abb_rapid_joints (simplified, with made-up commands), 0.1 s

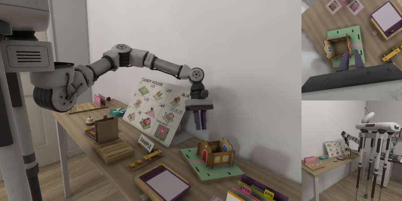R joints -33 112 106 89 44 64 -118, 764 -189 980, -12 -40 -91, -97 25 2, 17. Torso joints 649. Base. Camera 210 -676 1301, 50 82 -29, 86 -51 4
MoveAbsJ [-32.5,112.1,105.5,88.9,43.8,63.7,-118.3], v10, fine, tool0;
g_MoveTo 17.0;
Set_torso [648.5];
Set_base [0.0,0.0,0.0];

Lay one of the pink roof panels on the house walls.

MoveAbsJ [-38.3,111.9,100.0,93.0,52.2,70.5,-125.3], v300, fine, tool0;
Set_torso [649.9];
